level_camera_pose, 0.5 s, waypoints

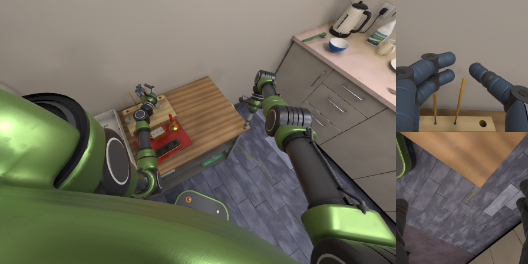R 296 742 496, 0 100 0, 35 0 94, 126, tips 0 -75 146, 12 74 147, -12 74 147. L -327 665 660, -44 4 90, 90 -2 44, 16, tips 0 17 145, 12 -16 146, -12 -16 146. Base. Camera 911, 0 88 47, 100 0 0
R574685374500600500535500594126t500500500i500500500m500500500 L418666415456504590590498544016t500500500i500500500m500500500 B500500500

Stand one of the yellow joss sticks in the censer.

L413672428443506582582499557016
